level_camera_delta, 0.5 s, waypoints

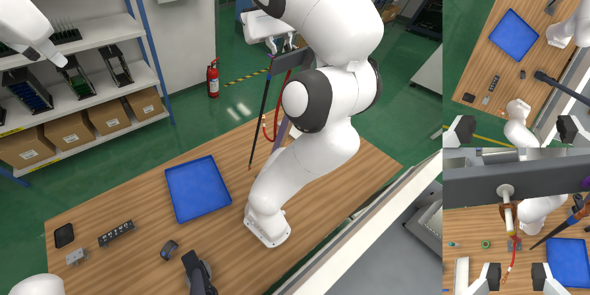R 180 272 585, 32 67 -67, -91 0 -42, 30. L -303 161 320, 26 95 16, 86 -15 -49, 80. Camera 1666, 0 79 61, 100 0 0

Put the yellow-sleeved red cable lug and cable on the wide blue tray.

R528523456488486494500 L500500500
